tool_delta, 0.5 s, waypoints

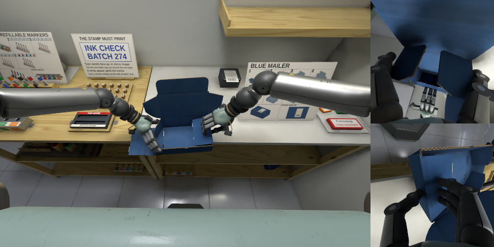R 108 583 368, -48 88 -3, -88 -48 -5, 27, tips 0 -27 143, 23 18 144, 0 17 144, -23 18 144. L -116 628 361, 66 73 -16, 4 17 98, 126, tips 0 90 135, 23 -79 143, 0 -88 138, -23 -98 132. Base. Head 1 55. Camera 670, 0 82 57, 100 0 0

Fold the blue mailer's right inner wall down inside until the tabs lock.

R500504519547500500512t500495501i500506502m500508503r500506502 L499500502500500500500t500498502i500500500m500504502r500500499 B500500500
